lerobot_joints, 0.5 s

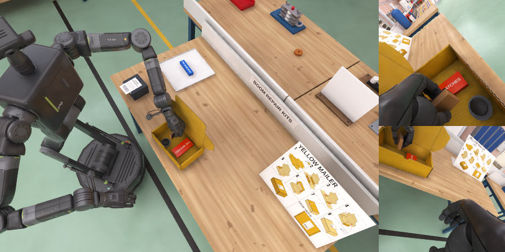R joints 14 68 -25 115 63 -53 9, 415 -313 937, 0 4 -100, 90 43 2, 54, tips 15 13 124, 21 81 125, 4 82 126, -13 82 122, -27 84 109. L joints 86 30 -118 85 61 -28 43, 540 89 876, -1 0 -100, -82 57 1, 12, tips 15 -30 125, 21 -58 126, 4 -56 125, -13 -52 121, -27 -53 109. Torso joints 375. Base. Camera 743 -449 2060, -10 45 -89, 97 25 1
{"right_j1.pos": 14.4, "right_j2.pos": 68.1, "right_j3.pos": -24.9, "right_j4.pos": 115.2, "right_j5.pos": 63.1, "right_j6.pos": -52.9, "right_j7.pos": 8.8, "right_grip.pos": 56, "right_thumb_x.pos": 14.8, "right_thumb_y.pos": 12.6, "right_thumb_z.pos": 124.0, "right_index_x.pos": 21.1, "right_index_y.pos": 81.1, "right_index_z.pos": 125.3, "right_middle_x.pos": 3.9, "right_middle_y.pos": 81.7, "right_middle_z.pos": 125.6, "right_ring_x.pos": -12.5, "right_ring_y.pos": 82.0, "right_ring_z.pos": 121.8, "right_little_x.pos": -27.4, "right_little_y.pos": 83.6, "right_little_z.pos": 109.3, "left_j1.pos": 85.9, "left_j2.pos": 29.5, "left_j3.pos": -118.0, "left_j4.pos": 85.0, "left_j5.pos": 60.5, "left_j6.pos": -27.9, "left_j7.pos": 43.1, "left_grip.pos": 12, "left_thumb_x.pos": 15.1, "left_thumb_y.pos": -30.3, "left_thumb_z.pos": 124.8, "left_index_x.pos": 20.5, "left_index_y.pos": -58.1, "left_index_z.pos": 125.8, "left_middle_x.pos": 4.4, "left_middle_y.pos": -55.8, "left_middle_z.pos": 125.4, "left_ring_x.pos": -12.7, "left_ring_y.pos": -52.0, "left_ring_z.pos": 120.8, "left_little_x.pos": -27.2, "left_little_y.pos": -53.0, "left_little_z.pos": 109.4, "t1.pos": 374.8, "forward.pos": 0.0, "left.pos": 0.0, "turn_left.pos": 0.0}

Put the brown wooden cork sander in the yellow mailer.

{"right_j1.pos": 14.5, "right_j2.pos": 68.1, "right_j3.pos": -24.9, "right_j4.pos": 115.2, "right_j5.pos": 63.3, "right_j6.pos": -53.0, "right_j7.pos": 8.8, "right_grip.pos": 56, "right_thumb_x.pos": 14.6, "right_thumb_y.pos": 12.6, "right_thumb_z.pos": 123.9, "right_index_x.pos": 21.1, "right_index_y.pos": 81.0, "right_index_z.pos": 125.3, "right_middle_x.pos": 4.0, "right_middle_y.pos": 81.8, "right_middle_z.pos": 125.4, "right_ring_x.pos": -12.6, "right_ring_y.pos": 81.9, "right_ring_z.pos": 121.8, "right_little_x.pos": -27.1, "right_little_y.pos": 84.5, "right_little_z.pos": 109.3, "left_j1.pos": 78.4, "left_j2.pos": 26.6, "left_j3.pos": -118.1, "left_j4.pos": 76.9, "left_j5.pos": 55.3, "left_j6.pos": -23.2, "left_j7.pos": 44.7, "left_grip.pos": 0, "left_thumb_x.pos": 15.1, "left_thumb_y.pos": -43.4, "left_thumb_z.pos": 121.3, "left_index_x.pos": 20.9, "left_index_y.pos": -50.7, "left_index_z.pos": 123.5, "left_middle_x.pos": 4.5, "left_middle_y.pos": -53.9, "left_middle_z.pos": 124.7, "left_ring_x.pos": -12.3, "left_ring_y.pos": -49.4, "left_ring_z.pos": 119.6, "left_little_x.pos": -27.1, "left_little_y.pos": -52.9, "left_little_z.pos": 109.4, "t1.pos": 374.1, "forward.pos": 0.0, "left.pos": 0.0, "turn_left.pos": 0.0}
